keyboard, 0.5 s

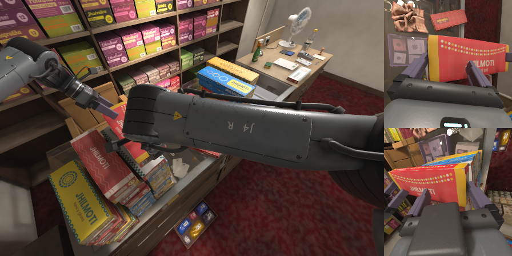R -153 410 271, -31 89 33, 61 46 -65, 94. L -327 416 436, 59 81 5, 50 -32 -80, 94. Base. Camera 794, 0 77 64, 100 0 0

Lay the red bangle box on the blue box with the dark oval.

R> w1 B 7 -6 0.0
